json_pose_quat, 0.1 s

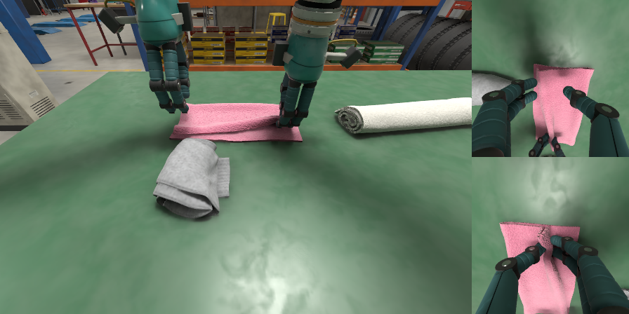R 512 -100 849, 11 3 -99, -99 0 -11, 7, tips 0 -15 147, 12 8 148, -12 10 149. L 511 101 891, 0 -3 -100, 100 -3 0, 40, tips 0 29 145, 12 -28 146, -12 -29 146. Base. Head 0 43. Camera 191 0 1038, 73 0 -68, 0 -100 0
{"right": {"position": [0.512, -0.100, 0.849], "rotation": [0.049, -0.708, 0.704, -0.030], "gripper": 0.007, "thumb": [0.000, -0.015, 0.147], "index": [0.012, 0.008, 0.148], "middle": [-0.012, 0.010, 0.149]}, "left": {"position": [0.511, 0.101, 0.891], "rotation": [0.009, 0.717, 0.697, -0.011], "gripper": 0.040, "thumb": [0.000, 0.029, 0.145], "index": [0.012, -0.028, 0.146], "middle": [-0.012, -0.029, 0.146]}, "base": [0.000, 0.000, 0.000], "head": [0.000, 0.749]}

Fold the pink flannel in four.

{"right": {"position": [0.512, -0.101, 0.855], "rotation": [0.101, -0.704, 0.698, -0.082], "gripper": 0.000, "thumb": [0.000, -0.006, 0.143], "index": [0.012, 0.001, 0.145], "middle": [-0.012, 0.002, 0.145]}, "left": {"middle": [-0.012, -0.028, 0.146]}}
